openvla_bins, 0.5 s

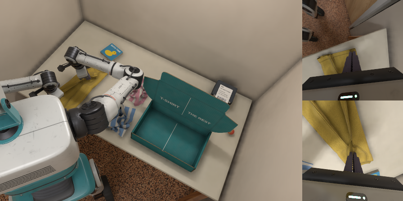R -355 -132 1328, 1 30 96, -31 -91 28, 3. L -526 -15 1255, -32 30 90, -74 -67 -4, 2. Base. Camera 1179, 11 -47 -88

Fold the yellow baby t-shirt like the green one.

128 130 129 128 128 128 0 133 132 126 129 128 128 3 128 128 128
